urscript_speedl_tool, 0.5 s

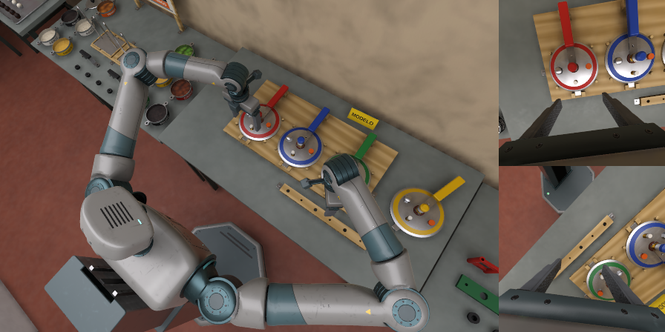R 146 949 254, 0 100 0, 2 0 100, 100. L -127 948 572, 1 100 0, 78 0 -63, 100. Base. Camera 1961, -11 92 37, 99 12 0

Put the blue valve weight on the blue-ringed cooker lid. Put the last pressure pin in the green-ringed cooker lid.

speedl(in_tool([-0.001, 0.000, 0.000, 0.00, 0.00, 0.00]), a=5) # right
rq_move(56) # right
speedl(in_tool([-0.001, -0.002, 0.000, 0.00, 0.00, 0.00]), a=5) # left
rq_move(56) # left
set_base([0.000, 0.000, 0.000])
